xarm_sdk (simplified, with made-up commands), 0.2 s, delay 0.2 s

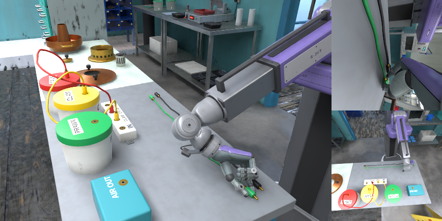R 563 78 11, 16 73 -67, -98 21 0, 0, tips 13 40 122, 15 65 123, 6 36 82, -8 30 71, -16 30 61. Base. Camera 1045 359 521, -54 -70 -47, -80 61 0
arm.set_servo_cartesian([563.5, 77.7, 10.9, 180.0, 48.1, -102.1])
arm.set_gripper_position(0)
arm.move_thumb(13.1, 40.5, 121.5)
arm.move_index(15.3, 64.5, 122.5)
arm.move_middle(6.4, 35.8, 81.8)
arm.move_ring(-8.4, 29.6, 71.4)
arm.move_little(-16.3, 30.5, 61.5)
base.move(0.0, 0.0, 0.0)

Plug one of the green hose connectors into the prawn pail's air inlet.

arm.set_servo_cartesian([568.5, 75.0, 13.1, 181.1, 46.9, -100.5])
arm.move_thumb(19.5, 71.8, 103.5)
arm.move_index(21.3, 30.5, 108.5)
arm.move_middle(6.3, 34.3, 75.7)
arm.move_ring(-8.2, 28.3, 64.5)
arm.move_little(-15.9, 30.5, 56.9)
